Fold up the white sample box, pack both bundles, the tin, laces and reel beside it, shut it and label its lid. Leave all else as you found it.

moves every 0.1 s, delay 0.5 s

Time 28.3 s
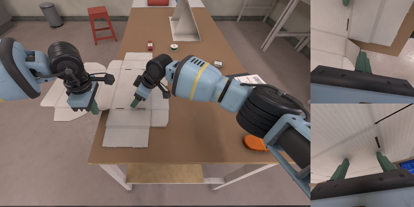C551 R479620352454588513473500404079e564565297 L447602329500600504500504400000e384542282 E500552

L500525526511500500500
L500526518510500500500
L500525511508500500500
L499522506505500500500
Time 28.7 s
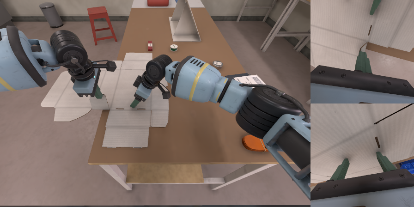C551 R479620352454588513473500404079e564566296 L447605342500598518500518402000e388543285 E500552

L499514503503500500500
hold
hold
L498485502498501500500
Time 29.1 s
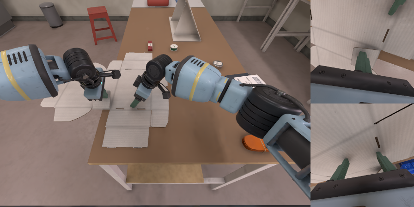C551 R479620352454588513473500404079e564566296 L447616351500595532500532405000e389548285 E500552

L497465502496501500500
L495451497492501500500e498473501
R499506499 L494450487486501500500e498471500
R500494500500500499500 L494456471479501500500
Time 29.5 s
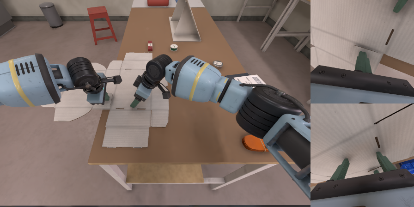C551 R479620352454588513473500404079e564566296 L447619351500594535500535406000e389550285 E500552

R501479501500501499500 L495466459476501500500
R507465502499504499500 L497480469483500501500
R519464501497508498500
R538474501495516496500e530481502 L501500498498500500500
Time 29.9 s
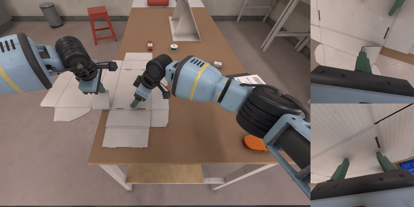C551 R479619351454588513473500404079e564565296 L445598347501598520498520402000e388540285 E500552

R553483500493523495500
R561490498491526494500
R563493497490526494500
R563494498490526493500e535490492
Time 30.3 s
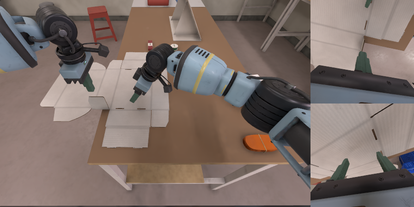C551 R483608352457589514467499406080e569560298 L444590337500600500498500400000e388535284 E500552

R563494498490527493500e533487491
R563495497490527493500e531489490
R564495497491527493500e529491489
R563495498491526493500e525492489
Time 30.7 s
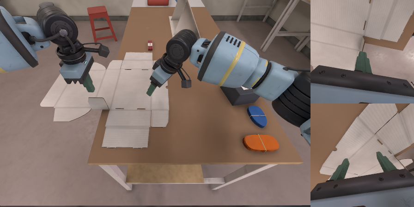C551 R508602351470594517435493424080e586555296 L444591337500600500498500400000e388535284 E500552

R563493498491526494500e523491489
R563494498490526494500e521491489
R559495498491525494500
R536497499494516495500
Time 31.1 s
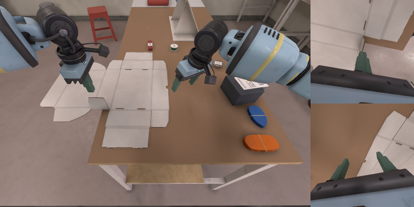C551 R535599350486598512410493458080e600550291 L444591337500600500498500400000e388535284 E500552

R512498500498505498500
R500500500
hold
hold
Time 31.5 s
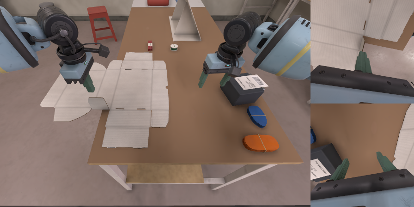C551 R562597349498600502400498496080e609547286 L444591337500600500498500400000e388536284 E500552

hold
R499500500
R498500500
hold
